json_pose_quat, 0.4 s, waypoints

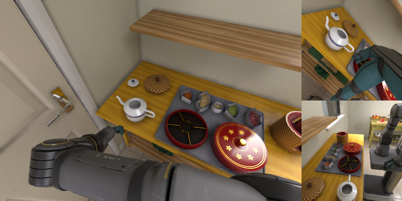R 95 384 1037, 0 0 -100, 100 0 0, 81, tips 13 -10 103, 18 89 104, 3 90 105. Base. Camera 6 194 1474, 56 28 -78, 45 -89 0
{"arm": {"position": [0.095, 0.384, 1.037], "rotation": [0.002, 0.707, 0.707, 0.000], "gripper": 0.081, "thumb": [0.013, -0.010, 0.103], "index": [0.018, 0.089, 0.104], "middle": [0.003, 0.090, 0.105]}, "base": [0.000, 0.000, 0.000]}

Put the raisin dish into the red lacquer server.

{"arm": {"position": [0.095, 0.384, 1.005], "rotation": [0.001, 0.707, 0.707, 0.000]}}
